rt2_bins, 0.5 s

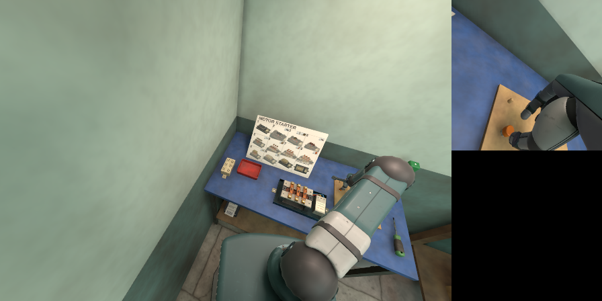R 530 -463 62, -5 -9 -100, 78 -62 2, 13, tips 15 27 124, 15 67 126, 6 44 74. Base. Camera 15 180 956, 62 6 -78, 9 -100 0

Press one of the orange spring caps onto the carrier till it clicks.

0 127 127 103 128 128 128 222 128 128 128 128 128 128 128 128 128 128 128 128
